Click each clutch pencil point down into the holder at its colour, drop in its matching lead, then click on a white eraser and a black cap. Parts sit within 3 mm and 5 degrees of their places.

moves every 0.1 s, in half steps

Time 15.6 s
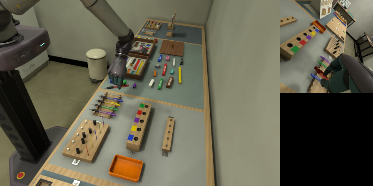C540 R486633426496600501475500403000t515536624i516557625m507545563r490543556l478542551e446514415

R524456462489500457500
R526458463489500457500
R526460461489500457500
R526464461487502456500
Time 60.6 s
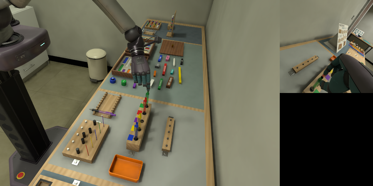C540 R518618407521596483511481402008t515531624i515563626m507544574r490540566l478539559e443507436

R502524520
R499530512
R496532504
R493540505
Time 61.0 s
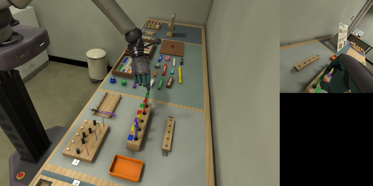C540 R518620409522596482510479403008t515531625i515565626m507544574r490540566l478539559e444510438

R496540504502498502500i500498499
hold
hold
Ri500495500
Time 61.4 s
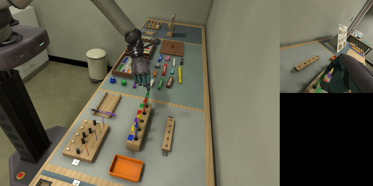C540 R518620409522595480511477403009t515531624i515566625m507544574r490540566l478539559e445511439

hold
R494534501i500494500
R496516500
R494498497510502505500i500493500
R483484492513510506500
R465474486517520508500i501493499
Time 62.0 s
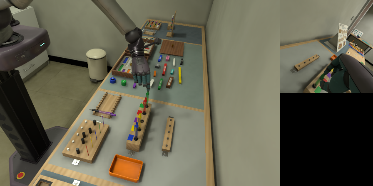C540 R518620409520596482510479403008t515531624i515565626m507544574r490540566l478539559e444509437

R448474482519528510500
R440482481519532512500i500502500
R434494483519534514500i500504500e490480467
R430504482520534516500e492486467
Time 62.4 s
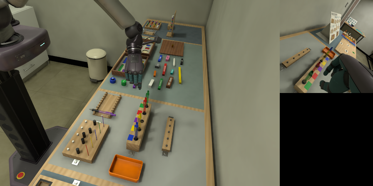C540 R509617407512599489495490401006t515531625i516560625m507544574r490540566l478539559e441504431

R420514479520532520500
R410528476517528524500
R402542473515518530500
R400554475513510532500
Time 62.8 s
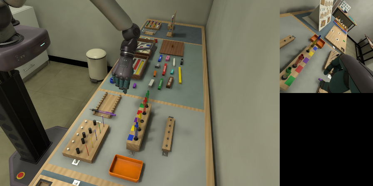C540 R492621403496600500476499403007t515531625i516563625m507544574r490540566l478539559e440503424

R398562475510502533500
R404568477508500533500
R424578482507500531500
R449586488507500527500e540570486
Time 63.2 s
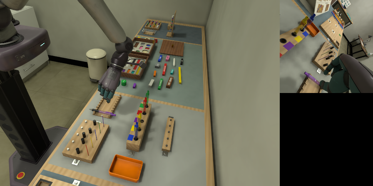C540 R477631400479598506475500403007t515531625i516563625m507544574r490540566l478539559e443508418

R476580495506500521500
R490562497505500513500
R498536500501500506500
hold
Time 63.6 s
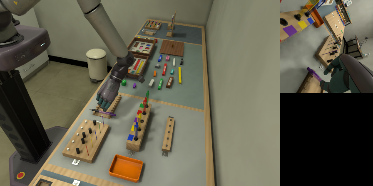C540 R472645399467594509475500403007t515531625i516563625m507544574r490540566l478539559e449519417

hold
R498498498
hold
R498500498
R498514498
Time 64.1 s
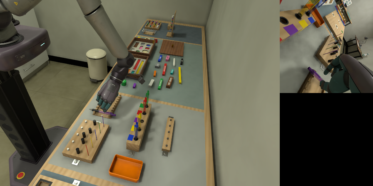C540 R472645399467594508475500403007t515531625i516563625m507544574r490540566l478539559e449519417

R496528496
R496538496
R497536494
R498524496
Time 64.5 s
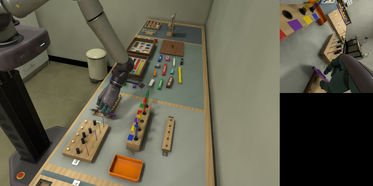C540 R472652399467594509475500403007t515531625i516563625m507544574r490540566l478539559e451524417

hold
hold
Rt500506500i500497501
hold
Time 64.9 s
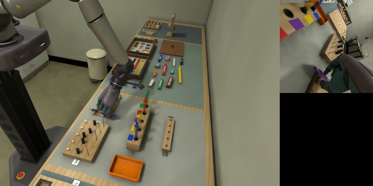C540 R472652398467594508475500403004t515533625i516562626m507544574r490540566l478539559e451525417

Rt500506500i500495500
Rt500501500i501493500
Ri501494500
Rt500505498i500496498r500500499
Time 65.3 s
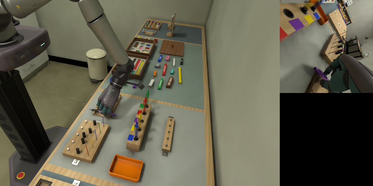C540 R472652398467594508475500403002t515534625i516557627m506544574r490540566l478539559e451525417

Rt501511497i501493497m500500498r500501498l501500499
Rt502515495i502490495m500500497r500500497l501500497
Rt501514496i502489496m500500497r500500497
Rt501513496m500500497r500500497
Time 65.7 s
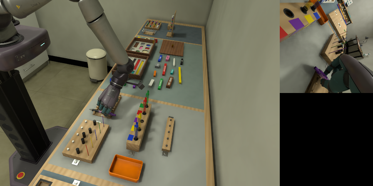C540 R472652399467594508475500403000t515536624i516558625m507544571r491540563l479539557e451525417

Rt501512496m500500497r500500497l500500498
Rm500500497r500500497l500500498
hold
Rm500500497r499500497l500501498
R496496498
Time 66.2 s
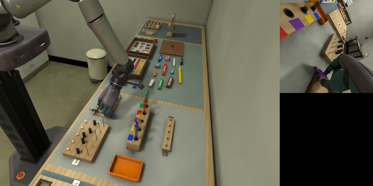C540 R472652399467594508475500403000t515536624i516558625m507544568r491540560l479540554e451525417

R496478500500500498500
R496454500499500494500m500500497r500501498l500501498
R502428498496500483500e470428513
R508416497493500473500e462414520
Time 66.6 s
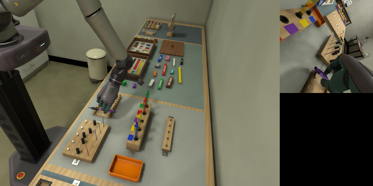C540 R472648398469595508475500403000t515536624i516558626m507544564r490540557l478541552e449519417

R519420492492500465500m500501499r500502499e459416526
R526434487490500461500
R530448483488500458500
R530454483489500457500
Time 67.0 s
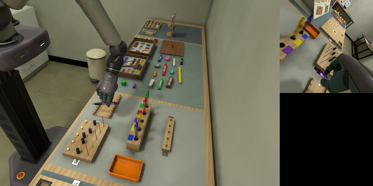C540 R477634396493600502475500403000t515536624i516558626m507545563r490542556l478541551e442505422

R532456485489500457500
R532456485489500457500
R532458483489500457500
R532458483489500457500
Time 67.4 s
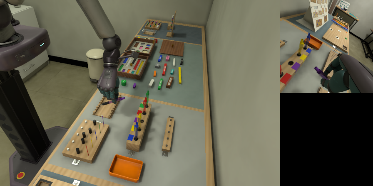C540 R485626393519598495475500403000t515536624i516558626m507545563r490542556l478541551e437499428

R530464483489500457500
R530468483489500457500
R528476483489500457500e500514572
R526484483487502456500e507526579
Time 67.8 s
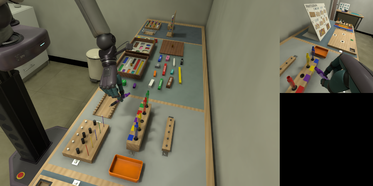C540 R491620390544589489475500403000t515536624i516558626m507545563r490542556l478541551e435497438

R526490485487502456500
R526496485489500455500
R526500483489500455500
R524504483489500455500
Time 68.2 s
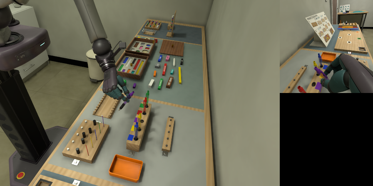C540 R497619388566573482475499403000t515536624i516558626m507545563r490542556l478541551e438505451

R526504483489500455500
R530506483489500455500
R536510482491500457500
R542514483490500461500
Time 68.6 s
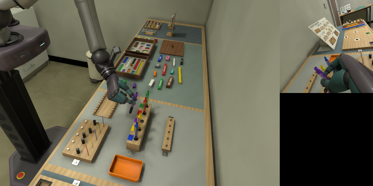C540 R504619384583552478475499403000t515536624i516558626m507545563r490542556l478541551e444516454

R542514485492500467500e530570503
R538514488495500475500e522560502
R525508493498500486500
Rt503512497
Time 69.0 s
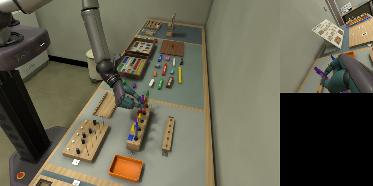C540 R510621382590538477475500403000t515536624i516558626m507545563r490542556l478541551e448527454

hold
hold
hold
R499516494
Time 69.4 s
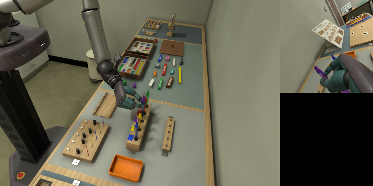C540 R511622382590536476475500403000t516536625i516558626m507545563r490542556l478541551e448527454

R499534492500500502500
R499548494503500510500
R498550498504500517500
R498542500506500521500
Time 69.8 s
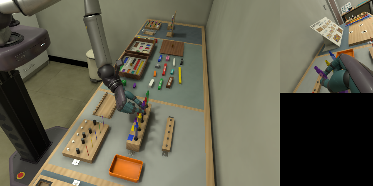C540 R512629381588541477475500403000t516536625i516558626m507545563r490542556l478541551e450532452

R500532500506500521500t501512496
R500518500
hold
hold
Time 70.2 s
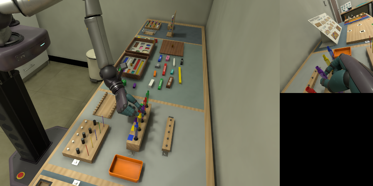C540 R512634382584549478475500403000t516537625i516558626m507545563r490542556l478541551e451532451

hold
Rt500506498i501494498
Rt499500500i500499500
Rt500498500i500502500
Rt500496500i499504500
Rt500494499i499506499m500500502r500499502l500499501
Rm500498506r500497503l500499504
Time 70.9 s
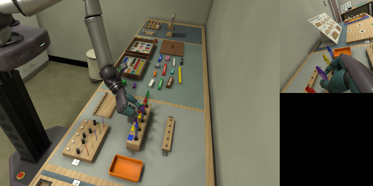C540 R512634382584550478475500403006t516532625i516562625m507545563r490542556l478541551e451532451

Rt500498500i500502500m500499504r500499506l500499503
Rm500498505r500499504l501499505
R498494498502500504500i500499500m500498504r500500503l501499504
R498486498503500512500r500500502l501499504
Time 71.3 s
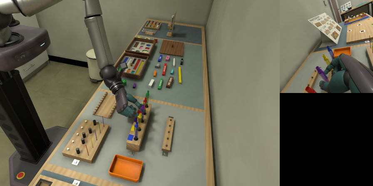C540 R512634382584550478475500403008t516530625i516564625m507542570r490540562l479539557e451532450

R498474498506500523500m499500502r500500502l500500502
R500462496509500531500t499500500m499501502r500500502
R500456498510498537500r500500502l500500501
R502456498507496543500m500501502r500500502
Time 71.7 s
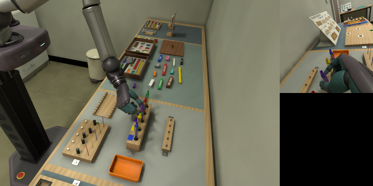C540 R512629381574564480475500403008t515530625i515564625m506542572r490540565l478539559e448521448

R502460500503492545500
R502464500499488544500
R502470500495484544500m500501501
R502474500491480541500
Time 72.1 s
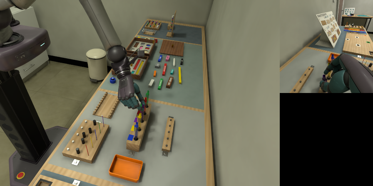C540 R512623382556582484481494402008t515530625i515564625m506543574r490540566l479539560e444510440

R500478502491478541500
R500478502490476539500
R500480502490478539500
R500482502490478537500
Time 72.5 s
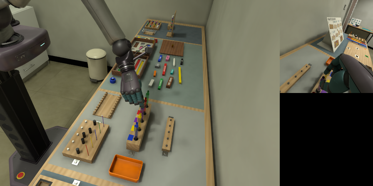C540 R511620382539591485495486401009t515530625i515564625m506544574r490540566l479539560e442505433

R502484502490480533500
R500486502493484525500
R500490500494490517500
hold
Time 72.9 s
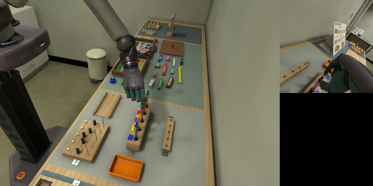C540 R511617383522596483510481402009t515530625i515564625m506544574r490540566l479539560e441504430

hold
hold
hold
R499506512
R502514522e508512517
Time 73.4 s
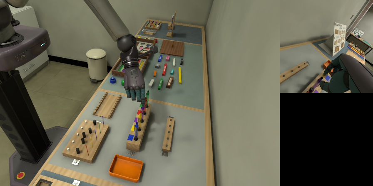C540 R511618383520596483511480403009t515530625i515564625m506544574r490540566l479539560e441504430

R501524524e512518519
R498528514e514522516
R495532506
R494540503
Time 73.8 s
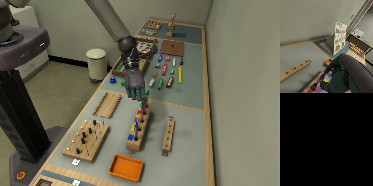C540 R512620386521596482510480403009t515530625i515565625m506544574r490540566l479539560e443507433

Ri500498501
R494538503i500497501
hold
R494538499508498503500i500495500
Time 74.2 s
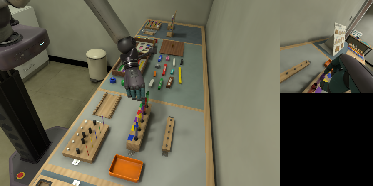C540 R512620386522595480510477403010t515530625i515567626m506544574r490540566l479539560e443508434

Ri500494500
hold
R496536502i500494499
R496520500i500494499
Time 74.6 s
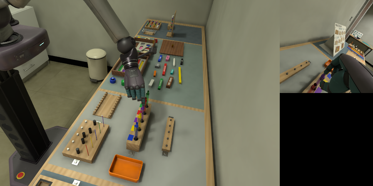C540 R512620386522595480511477403009t515530625i515565626m506544574r490540566l479539560e443508434

R494500499i500494499
R475476503i500493499
R453452511
R430438516i500499499
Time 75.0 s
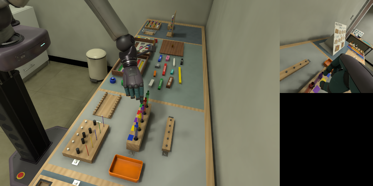C540 R510619387521596482511480403007t515530625i516560625m506544574r490540566l479539560e440503433

R417442521i499503500
R426458518i499504501e452446517
R442470514e462462516
R467484508i500502500
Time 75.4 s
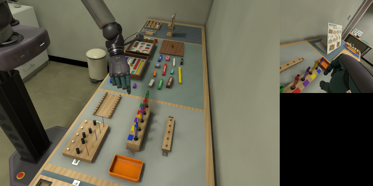C540 R496609391521596483511480403008t515530625i515562626m506544574r490540566l479539560e431492435

hold
R494498499
hold
hold
Rt504502500i500504501m500500501
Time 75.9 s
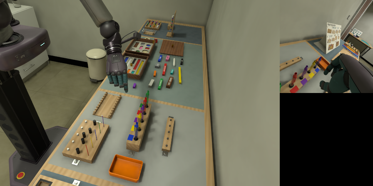C540 R495608391521596483511481403008t515530625i516563625m506544574r490540566l479539560e429491436

Rt528514496i499525500m499502517r500499505l500500501
Rt546532484i502551493m498527544r498509535l500500514
Rt545548468i506567477m496578543r493551554l492522540
Rt520554458i511554472m499598513r492596530l483565536
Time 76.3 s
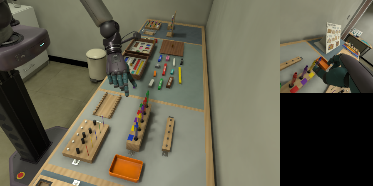C540 R495608391521596483511481403013t553550617i516601623m505557609r490541590l479538569e429491436

Rt496544463i509525483m500580481r495588500l481576512
Rt491524479i505507493r499549482l488559485
Rt495508494i501494505m501509492l497521488
Rt499495506i499458519m501482513r501493505l499506495
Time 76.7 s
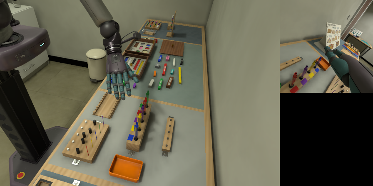C540 R495608391521596483511481403029t561601575i526638602m504652603r483638605l460618589e429491436

Rt496482517i496415502m501425520r503446516l503479513
Rt485473522i495414461m501395483r506406489l512436508
Rt475473519i496450445m501416447r506416449l517422476
Rt478484510m501464447r503457443l512446453
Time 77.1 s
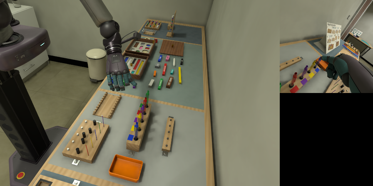C540 R495608391521596483511481403000t549581598i521542578m505544594r489544595l470554596e429491436

Rt486486504r501492468l508483462
Rt489486503i498499495m500500493
Rt491488502i498500496m500501494r500501494l501501495
Rt496488498i498500497l500501496
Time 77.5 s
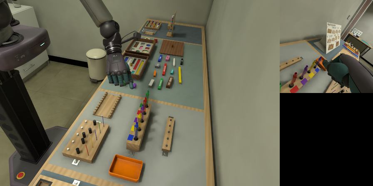C540 R495608391521596483511481403000t539577603i520543565m506540567r490536562l478537558e429491436

R497498492498500500500t498487499
R496500481496498502500t498494500
R493500469492498503500t498497500e508506485
R493500455489496505500e509506477
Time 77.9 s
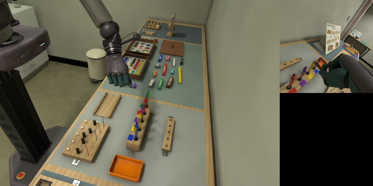C540 R494608389520596481512478403000t536565602i519543564m506540564r490537558l478538555e430491435

R490500443485494504500t499500500e511508471
R488500430483492506500e513510469
R484500422479490508500e514512463
R483500414477488510500e515514455
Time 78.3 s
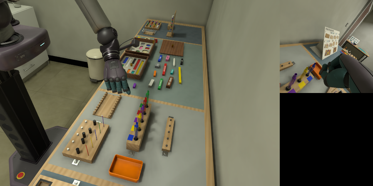C540 R493608377517595473517470406000t535565602i519543564m506540564r490537558l478538555e432493429

R482502407475484509500e514516449
R480504403475482511500t499501500e514518443
R479506401475480511500e511520439
R476508403477478512500e509520433
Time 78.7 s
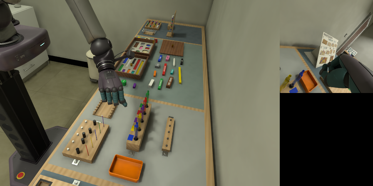C540 R490609360514591460529458414000t535565602i519543564m506540564r490537558l478538555e434495420

R472512404477476512500e506522428
R472516410479474512500e502522424
R469522416481472512500e499526419
R468524426483468512500e493526417
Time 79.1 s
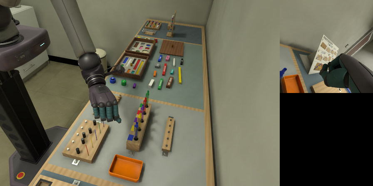C540 R485611343514586450545450426000t535565602i519543564m506540564r490537558l478538555e435499407

R465530436487466511500e487526414
R464534446489464511500e481526413
R461538455493464509500e475528413
R459540467495464508500e471528416
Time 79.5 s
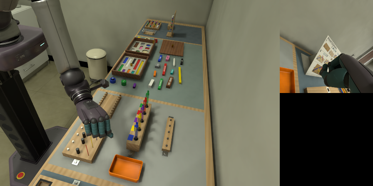C540 R479617333519583447563449442000t535565602i519543564m506540564r490537558l478538555e432504392

R458540479497464506500e467528418
R457542491500462504500e464528422
R458540501504462502500e460526425
R457540509506464501500e457526431
